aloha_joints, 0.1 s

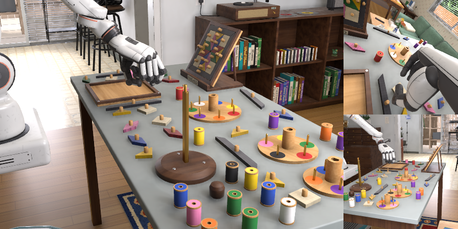R joints -25 0 133 -76 50 99, 538 80 833, 12 -3 -99, 76 -64 11, 13, tips 24 42 154, 25 91 156, 9 62 105, -14 57 94, -30 56 84. Torso joints 382. Base. Camera 98 -1131 1246, 37 85 -37, 91 -41 -1
[-0.439, -0.001, 2.315, -1.319, 0.872, 1.728, 0.10, 0.024, 0.042, 0.154, 0.025, 0.091, 0.156, 0.009, 0.062, 0.105, -0.014, 0.057, 0.094, -0.030, 0.056, 0.084, 0.382, 0.000, 0.000, 0.000]

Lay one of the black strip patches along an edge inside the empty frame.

[-0.491, 0.003, 2.309, -1.249, 0.944, 1.684, 0.09, 0.024, 0.043, 0.154, 0.025, 0.091, 0.156, 0.009, 0.062, 0.105, -0.014, 0.058, 0.094, -0.030, 0.056, 0.084, 0.382, 0.000, 0.000, 0.000]
